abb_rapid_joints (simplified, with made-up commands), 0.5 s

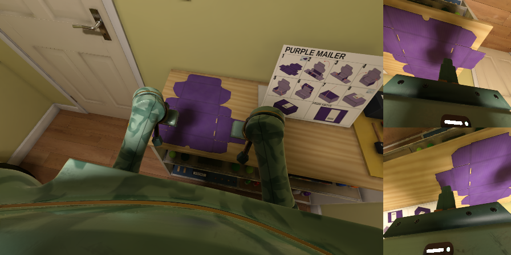R joints 6 1 -27 123 45 -137 77, 376 -118 130, 33 -1 -94, 2 100 0, 0. L joints 2 0 -16 126 44 -134 63, 378 166 130, 34 -1 -94, 0 100 0, 0. Torso joints 416. Base. Camera 105 14 635, 47 10 -88, 21 -98 0
T_ROB_R: MoveAbsJ [6.3,1.2,-26.7,123.2,45.0,-137.4,77.1], v10, fine, tool0;
T_ROB_R: g_MoveTo 0.0;
T_ROB_L: MoveAbsJ [2.3,0.1,-15.6,126.5,44.1,-133.9,62.6], v10, fine, tool0;
T_ROB_L: g_MoveTo 0.0;
Set_torso [416.4];
Set_base [0.0,0.0,0.0];

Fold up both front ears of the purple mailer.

T_ROB_R: MoveAbsJ [6.3,-0.1,-26.4,126.2,45.2,-140.6,77.7], v100, fine, tool0;
T_ROB_L: MoveAbsJ [2.6,-1.2,-15.3,129.6,44.8,-137.0,63.2], v100, fine, tool0;
Set_torso [364.8];
Set_base [0.0,0.1,0.0];
